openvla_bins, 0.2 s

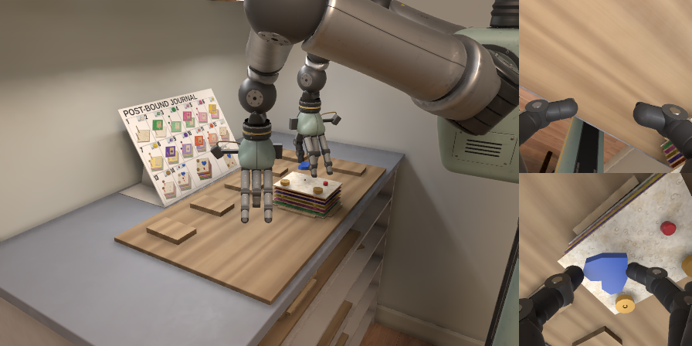R 133 -33 1130, -2 92 39, 40 36 -84, 38, tips 0 -29 145, 23 86 141, 0 26 147, -23 82 143. L -7 61 880, -1 93 37, -1 -37 93, 45, tips 0 32 129, 23 -101 131, 0 -30 131, -23 -102 129. Base. Camera 1373, 1 -93 -37

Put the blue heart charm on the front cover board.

118 131 120 127 146 136 46 128 128 128 128 128 128 128 128 128 128 128 128 128 128 128 128 128 128 91 128 128 128 128 128 128 128 128 128 128 128 128 128 128 128
